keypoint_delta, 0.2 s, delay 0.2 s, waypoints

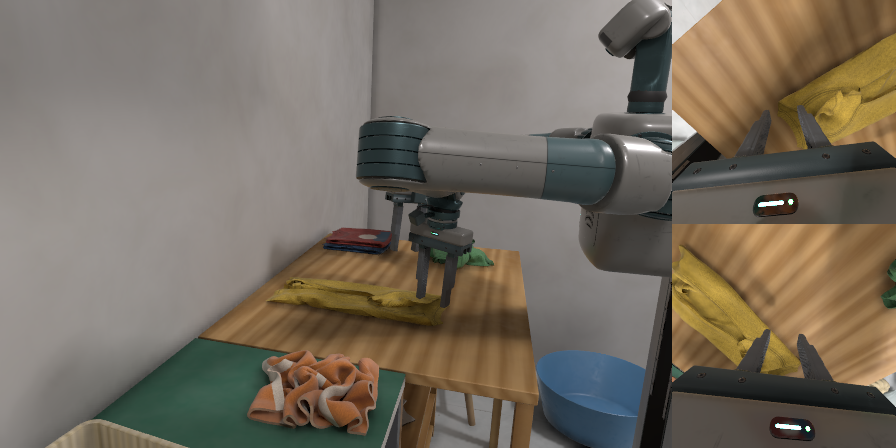R 187 377 1280, -10 99 -7, 93 11 34, 51. L 221 424 1048, -4 100 4, -74 -6 67, 50. Base. Camera 1254, 0 24 97, 100 -1 0

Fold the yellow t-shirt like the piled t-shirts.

R583523493500501513508498480 L504537502496499497500500502 B500500500
